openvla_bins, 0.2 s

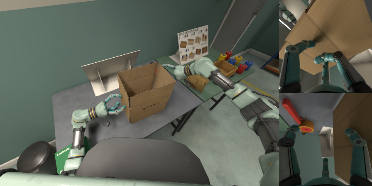R 186 -108 734, -51 9 85, -85 6 -52, 137, tips 0 -82 146, 56 36 151, -70 41 147. L -105 61 656, 91 -31 26, -9 45 89, 52, tips 0 -22 116, 33 -20 145, -36 -20 147. Base. Head 3 50. Camera 687, 0 -64 -77

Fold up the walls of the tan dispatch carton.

129 134 135 127 128 129 255 128 128 128 128 128 128 128 128 128 129 134 135 127 128 128 95 128 128 128 128 128 128 128 128 128 128 128 128 128 128
